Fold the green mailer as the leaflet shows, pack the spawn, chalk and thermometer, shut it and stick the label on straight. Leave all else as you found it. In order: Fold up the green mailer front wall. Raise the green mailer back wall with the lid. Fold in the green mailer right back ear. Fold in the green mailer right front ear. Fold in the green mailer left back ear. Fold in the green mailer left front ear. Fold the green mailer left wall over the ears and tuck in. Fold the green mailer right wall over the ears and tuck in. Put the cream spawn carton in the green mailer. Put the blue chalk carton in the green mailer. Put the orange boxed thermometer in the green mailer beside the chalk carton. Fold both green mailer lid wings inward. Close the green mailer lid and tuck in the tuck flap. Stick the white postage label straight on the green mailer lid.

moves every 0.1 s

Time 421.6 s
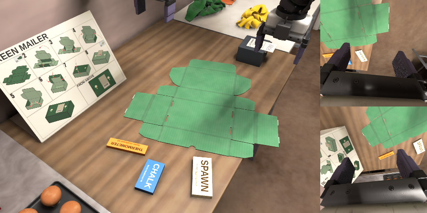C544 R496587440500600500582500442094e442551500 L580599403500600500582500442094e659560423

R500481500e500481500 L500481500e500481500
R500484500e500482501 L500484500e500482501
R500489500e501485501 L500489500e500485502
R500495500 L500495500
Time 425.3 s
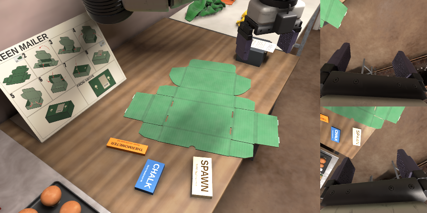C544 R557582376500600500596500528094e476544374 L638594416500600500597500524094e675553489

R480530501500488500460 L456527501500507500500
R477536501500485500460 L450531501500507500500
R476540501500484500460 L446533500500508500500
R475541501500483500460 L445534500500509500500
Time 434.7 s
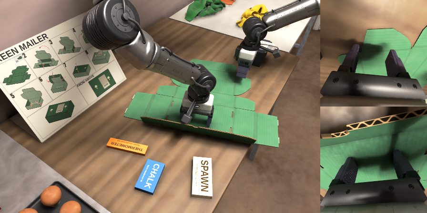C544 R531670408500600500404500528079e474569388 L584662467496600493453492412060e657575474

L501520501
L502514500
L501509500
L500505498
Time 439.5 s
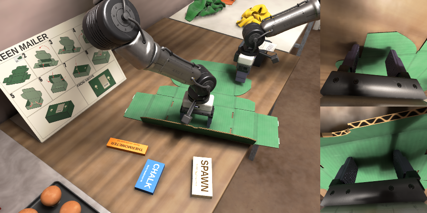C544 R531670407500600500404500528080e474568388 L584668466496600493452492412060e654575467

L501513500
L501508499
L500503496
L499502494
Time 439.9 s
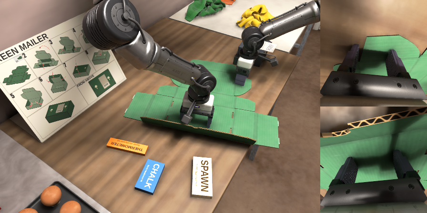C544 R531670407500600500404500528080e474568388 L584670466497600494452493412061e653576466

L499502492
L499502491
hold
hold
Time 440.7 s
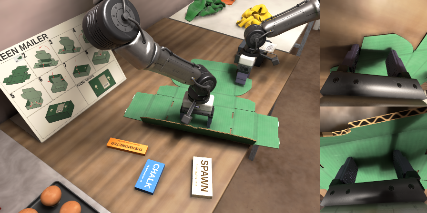C544 R531670407500600500404500528079e474568388 L584668465489598482453479414061e655575470

L500490497485500508500
L500490497485499509500
L500489497484500509500
L500488497484501509500
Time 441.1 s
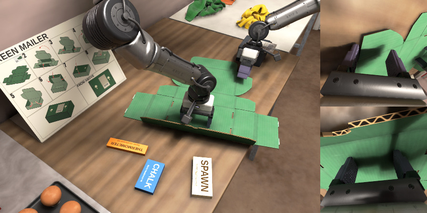C544 R531670407500600500404500528079e473568388 L584664465477590462457456421061e660573481

L500487497485501510500
L500486497485501510500e507493520
L499485496485501510500e506493517
L499484495486502510500
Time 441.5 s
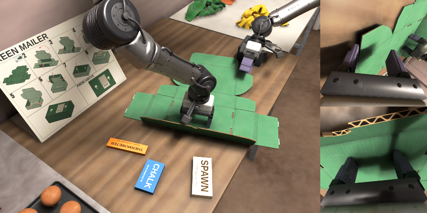C544 R531670407500600500404500528079e474568388 L585658465464576446463435433061e663570490

L499489495491501507500
hold
hold
hold
hold
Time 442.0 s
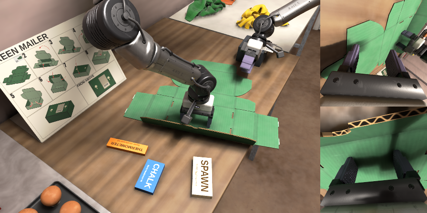C544 R531670407500600500404500528079e474568388 L584656464461571442466430437060e664569492

L503504507511496494460
L506507514523493488460
L506508518529491486460e497504475
L507509521531491485500e493507470
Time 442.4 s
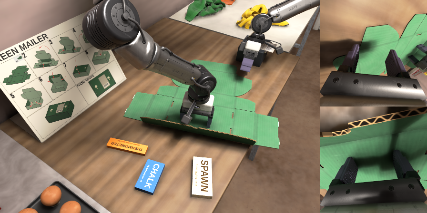C544 R531670407500600500404500528079e474568388 L586659469480592466465461415056e663570487

L507511522532491484500
L506513521530491484460
L504518514520494489460
L502522507508498496467
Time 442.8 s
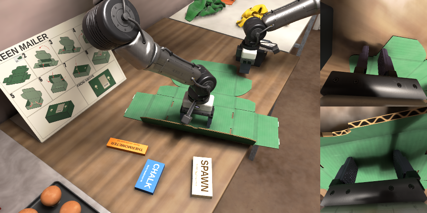C544 R531670407500600500404500528079e474569388 L588666476500600499471499404020e658575476

L502519502
L501512501
L500506499
L499502496
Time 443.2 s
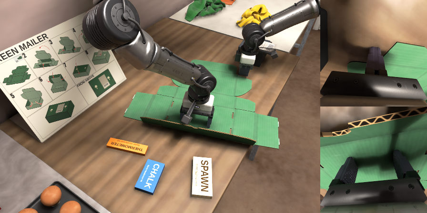C544 R531670407500600500404500528079e474568388 L588670476500600500471500404000e655577476

L499501494
L498501492500500500500
L499501494
hold
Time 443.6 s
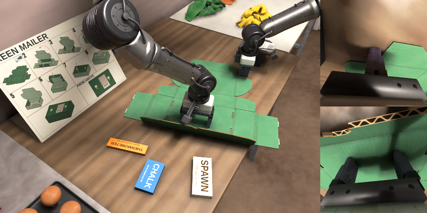C544 R531670407500600500404500528079e473568388 L588670475500600501471501404000e655577475

hold
L500498497491500504500
L500494497483500508500
L499491498481500509500
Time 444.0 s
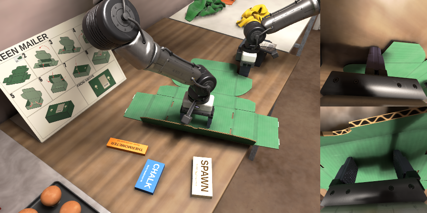C544 R531670407500600500404500528079e473568388 L588669474493599485472484405000e657576480

L499489497481500509500
L499486496480500510500
L498483494480500511500e509490523
L497480491481500511500
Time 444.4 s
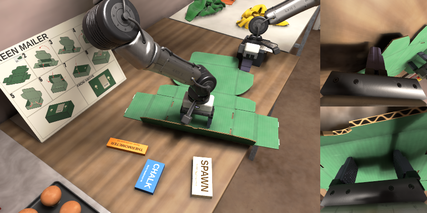C544 R531670407500600500404500528079e473568388 L587664473480590461476457413000e661572491

L496478486481500511500
L494477480481500511500
L492477474482501512500
L491478473488501510500
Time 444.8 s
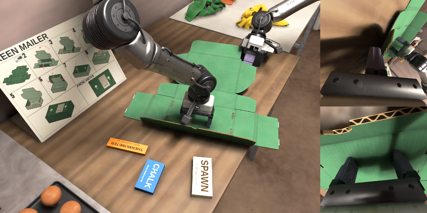C544 R531670407500600500404500528079e474568388 L585652466464570438485431430000e664568498

L491479471493500507500
L490483467495500504500
L491490469
L494496480e498504487
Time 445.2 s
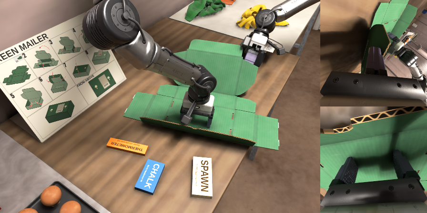C544 R531670407500600500404500529079e473568388 L582646455460565436488427433000e666567495

L497499490
hold
hold
L504501496499504505540
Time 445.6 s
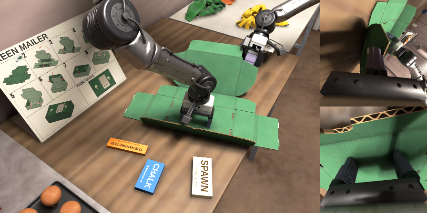C544 R531670407500600500404500529079e473568388 L581646454459565436489427433000e666567493

L507502495500508511540
L508506498499505509540
L502509505498500506540
L498511508496496505540
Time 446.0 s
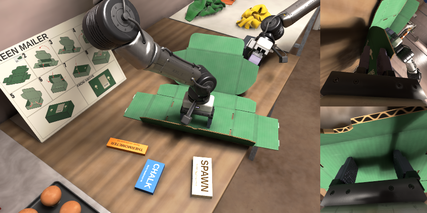C544 R531670407500600500404500529079e474568388 L583648454447557437495424435024e667565495

L497511507496496504540
L498507505498498502540
L500501502499499500533
L502495502
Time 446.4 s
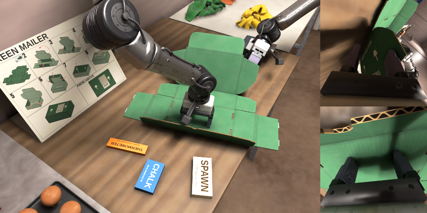C544 R531670407500600500404500529079e474568388 L582650456448554434499422438060e664568497

L503489504
L504487506500501499500
L503487505
L502492503499501500500
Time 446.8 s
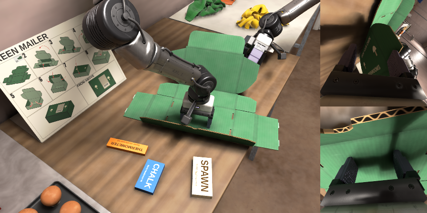C544 R531670407500600500404500529079e474568388 L583645457448554434497422438070e667565498

hold
hold
L500501499493500502500
L500502497485500505500
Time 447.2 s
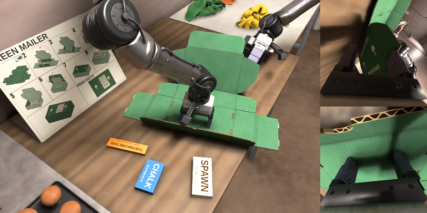C544 R531670407500600500404500529079e474568388 L583645457446548430499417444070e667565499

L500501497484500505500
L501500498488500504500
L504497499493500503500
L508495501
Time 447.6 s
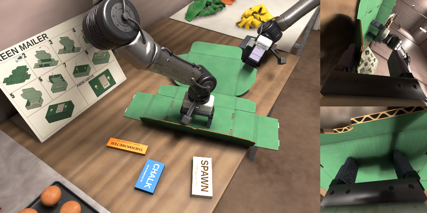C544 R531670407500600500404500529079e474568388 L584645456444533424504410458070e664568498

L507496502
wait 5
L500500502
hold
L500500502
L500500502
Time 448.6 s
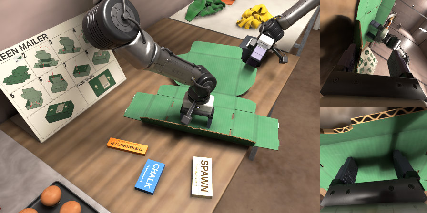C544 R531670407500600500404500529079e474568388 L585644456444533424504409458070e665567498

hold
L500501501501500499460
L500504499505501497460
L499508497508503494460
L499510496510504493500
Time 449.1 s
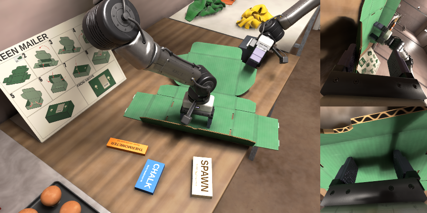C544 R531670407500600500404500529079e474568388 L585646455444541428498412452070e666567498

L498510496511504493500e502498493
L498509496511504492460e502499491
L498509496510504493460
L499510496510504493500
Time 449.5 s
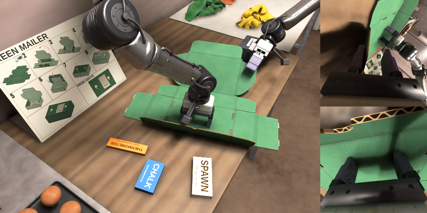C544 R531670407500600500404500529079e473569388 L584650453445558439486422439035e666566495

L499509496510504493466
L499505498506503496500
hold
hold
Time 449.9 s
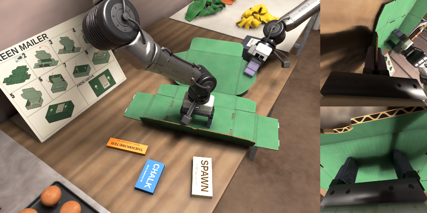C544 R531670407500600500404500529079e474569388 L583652452447566447478429433003e666566490

L501498501
L499485496
L497472490502499500500
L495469482506499498500
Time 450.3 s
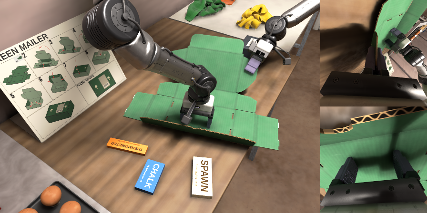C544 R531670407500600500404500529079e474569388 L582647450448568449478431431003e669563488

L493472477509500497500
L493477475512500497500
L493482476514499497500
L492485476515499496500e493481444
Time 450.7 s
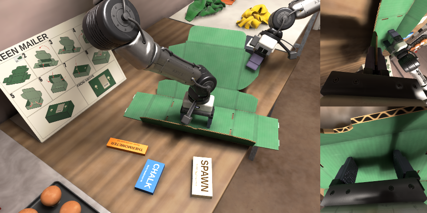C544 R531670407500600500404500529079e474569388 L580637441453581465473449418003e670555467

L492487475515500496500e487479441
R499508504502499500500 L491489473514500496500e485481449
R499508504504499499500 L491491472514499496500e483482455
R499507504507499498500 L490493470515499496500e480483457
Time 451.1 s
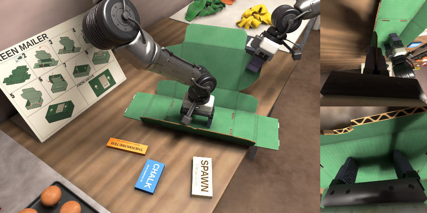C544 R531670407501600502404500529079e473568388 L577632431460591488470474408003e664545442

R499507504509499497500 L490496467515499495500e477486461
R499507503511499497500 L489499465514499495500e476492467
R499507503512499497500 L489503464513499495500e475499473
R498507504511499497500 L489508465514499495500e471503474
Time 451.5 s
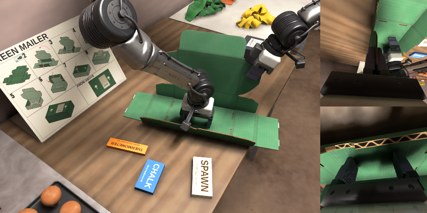C544 R531669407505599515404500529079e472566387 L572630418467594512469501405003e653540426

R498507504510499497500 L490512466514499494500e468505475
L493510479508499496500
L499505495500499498500
R498509504498499501500 L505499513491499501500
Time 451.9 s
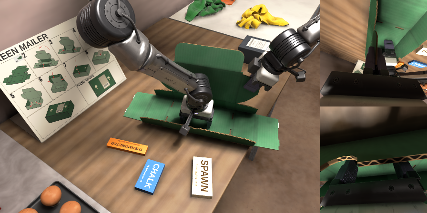C544 R531669407507597523404500529079e471566386 L569633409471592526469517406003e644541420

R499510504495499502500 L509496526484500503500
R499510504492499503500 L511497533482500504500
R499510504491499503500 L511500534482500505500
R499510504492499503500 L510504533483500506500
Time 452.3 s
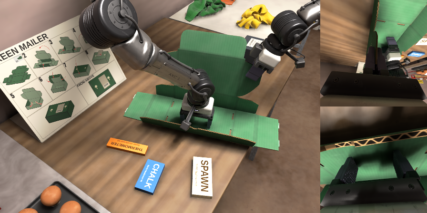C544 R531669407503599510404500529079e473567387 L574630421465594502469491405003e657542432

R499509505493499503491 L509506531483500506500
R497500507495499502500 L508509529483500506500
R495490511497499501500 L507511527483500507500
R488489519499500501500 L506512524484499506500
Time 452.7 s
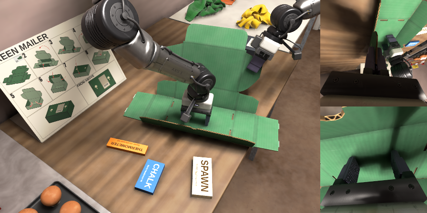C544 R530669409500600501404500529071e472568387 L577632432459589481471468410003e667552456

R483496526500502500500 L506510521485500506500
R485506523 L504507515490500503500
R493512512 L502503508
R500510502500497500500 L499500507500496500500
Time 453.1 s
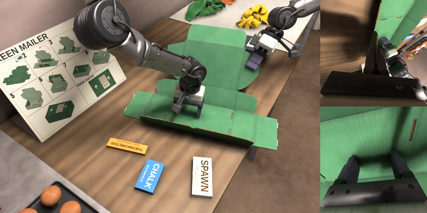C544 R524669418500600500405500530070e468571391 L579636440453582466474450417003e670557471

R502504502500492500500e500505505 L496500516500492500500
R502502505500488501500e501504504 L491501528500488500500
R502502507500486501500 L489501533500486501500
R504502506500484500500e506502501 L487500534500484501500
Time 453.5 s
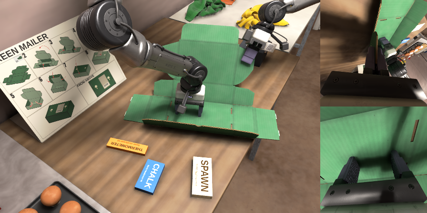C544 R525670420500600500401500514070e469572391 L576636450460582458488450414003e668564482

R504502505500483500500e504504503 L484500535500484501500
R504502506500483500500e506504502 L482500533500484501500
R505502506500484500500e505504503 L483500530500485501500
R506502505500487500500e502506505 L486499524500487501500
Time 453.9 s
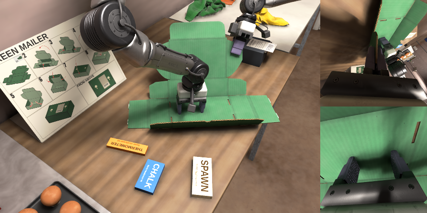C544 R527670422500600500401500489070e471573392 L569636464472581449509450414003e660574495

R504502503500490500500e502505504 L488500519500490501513
R502504501500494500500 L493500511500495501500
R502506500 L500500504500499500527
R501506499 L515501505499500500500
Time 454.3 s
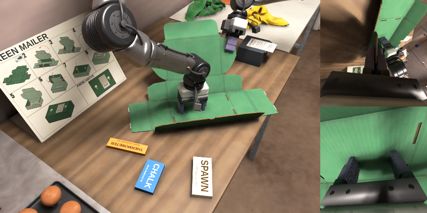C544 R528670423500600500402500479070e471574393 L566636469477581447518450415009e656577500

L531502510497501500492e522477508
L543505512498505498500e529466507
L547508509501510497500e531461503
L540512500508519495500e527465487
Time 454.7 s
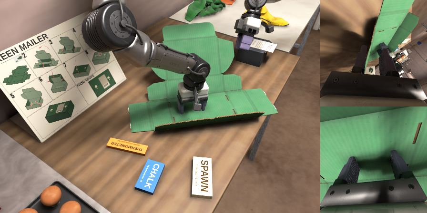C544 R528670423500600500402500479070e471574393 L579637473475581446513448416030e667564503

L529516491514528492500e521474467
L521518485514534492500e514481454
L517521485512537494500
R501506499 L508525489502538498500
